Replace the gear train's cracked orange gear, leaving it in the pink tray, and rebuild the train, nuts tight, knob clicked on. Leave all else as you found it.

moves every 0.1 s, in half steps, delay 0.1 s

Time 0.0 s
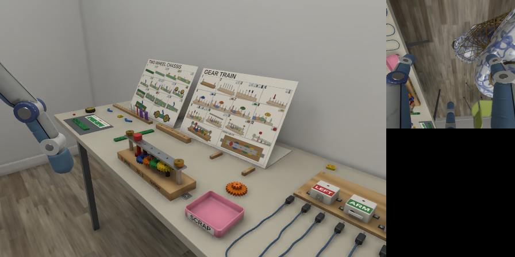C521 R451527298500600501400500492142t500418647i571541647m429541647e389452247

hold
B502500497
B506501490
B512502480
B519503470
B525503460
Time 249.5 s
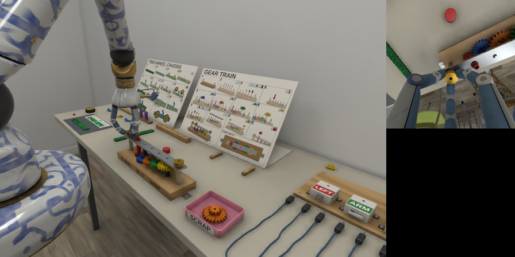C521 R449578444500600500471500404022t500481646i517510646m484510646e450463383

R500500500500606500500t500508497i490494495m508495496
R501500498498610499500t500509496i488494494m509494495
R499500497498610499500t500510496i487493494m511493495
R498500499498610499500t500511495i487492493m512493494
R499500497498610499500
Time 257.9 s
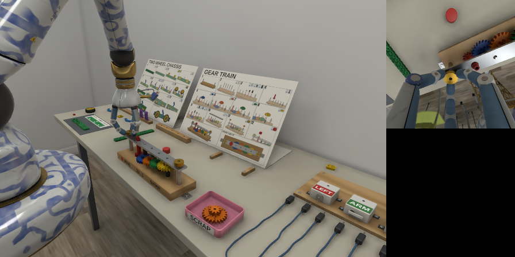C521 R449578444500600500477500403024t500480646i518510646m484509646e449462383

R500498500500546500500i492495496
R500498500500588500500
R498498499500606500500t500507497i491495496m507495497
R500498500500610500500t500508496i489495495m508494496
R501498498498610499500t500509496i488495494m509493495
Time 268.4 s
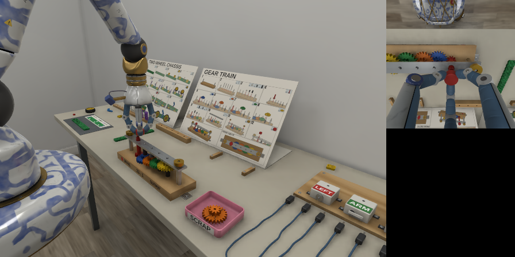C521 R460574435500600500481500598021t500483644i517509645m485509645e434455384

R491502495
R495506497
R498510499
R500512500
R500510500
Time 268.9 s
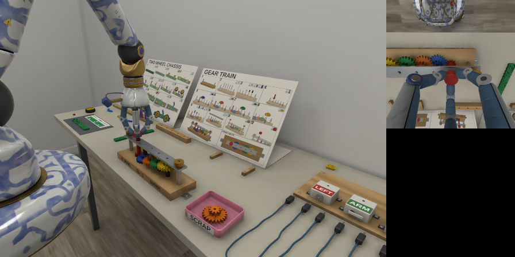C521 R458576434500600500481500598021t500483644i517509645m485509645e433455384

R501510498
R501510498
hold
R500500500
hold
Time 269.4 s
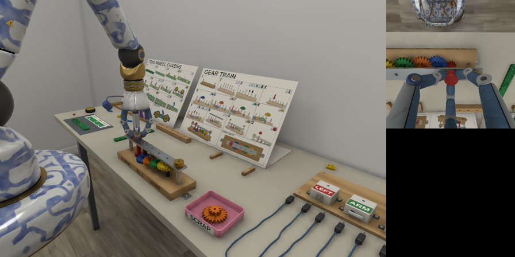C521 R458578434500600500480500598021t500483644i517509645m485509645e434455385

R500500500
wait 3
R500504500
R500508500
R500510500
R500514500
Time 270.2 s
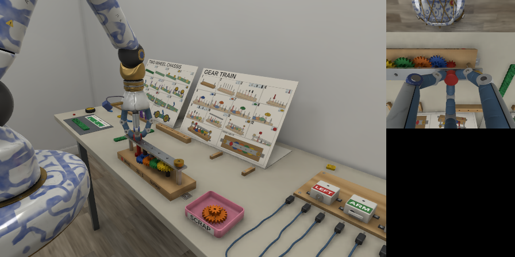C521 R458578434500600500481500598021t500483644i517509645m485509645e434456385

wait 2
Rt501532479m540479464
hold
Rt500525485i466480473m532483475
Rt500509496i487492494m513493494
R500510500t500499500i500500501m500500501
Rt500499500i501500500m499500500
R500508500t500499500i501501500m499501500
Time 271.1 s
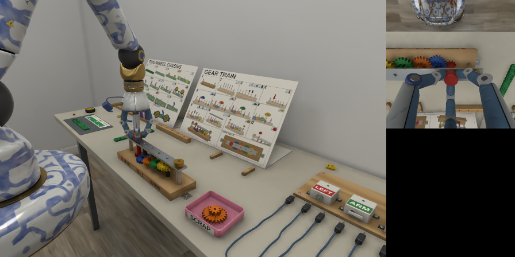C521 R458578434500600500481500598023t500481645i518510646m484509645e434456385

Rt500498499i501501499m499501499
R498498499t500494500i505503500m494504500
R500480500t500485502i512507501m488507501
R500456500t500482502i516509501m484509501
R498430496t500485502i514508501m486508501
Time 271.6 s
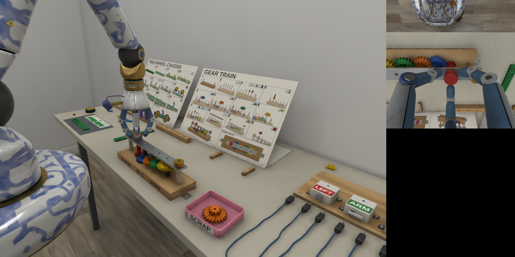C521 R458576434500600500481500598044t500469646i526515646m475515646e434455385

R491412492t500491500
R478408482t500496500m495503500
R468416472
R470438473
R477460480
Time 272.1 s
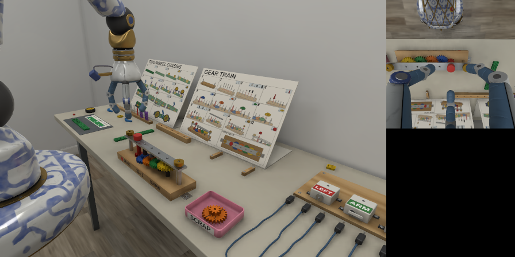C521 R453556430501600500481500598069t500458646i537521647m463521646e422448371

R489480491
hold
hold
R500500500
hold
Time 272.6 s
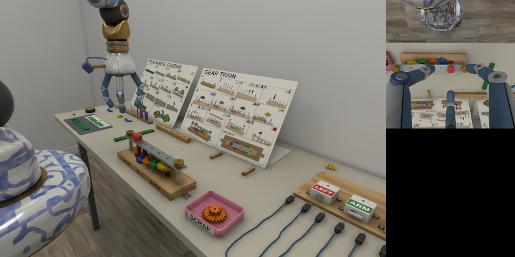C521 R450550427500600500481500598070t500458646i537521647m463522646e418446366

hold
hold
hold
hold
hold
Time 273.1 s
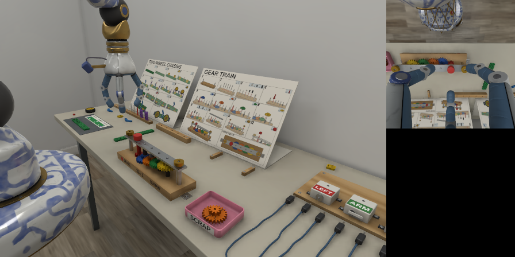C521 R450550427500600500481500598070t500458646i537521647m463522646e418446366

hold
hold
hold
hold
hold
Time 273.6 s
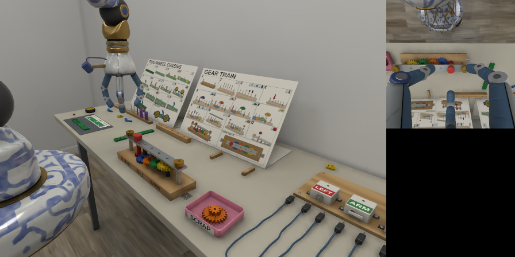C521 R450550427500600500481500598070t500458646i537521647m463522646e418446366

done
